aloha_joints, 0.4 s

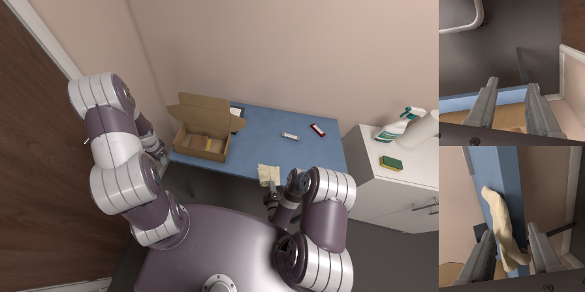R joints 3 70 70 67 -9 -96 -95, 400 -171 808, 93 11 -35, -35 -4 -93, 43. L joints 36 11 40 106 0 22 -57, 316 375 1002, 1 0 -100, 34 94 0, 37. Torso joints 811. Base. Camera 12 17 1676, 55 14 -82, 24 -97 0
[0.633, 0.198, 0.701, 1.844, 0.006, 0.392, -0.988, 0.39, 0.053, 1.223, 1.222, 1.172, -0.163, -1.678, -1.652, 0.46, 0.811, 0.000, 0.000, 0.000]

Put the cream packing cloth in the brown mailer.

[0.633, 0.196, 0.702, 1.845, 0.006, 0.391, -0.988, 0.39, 0.050, 1.199, 1.212, 1.181, -0.160, -1.658, -1.642, 0.27, 0.811, 0.000, 0.000, 0.000]
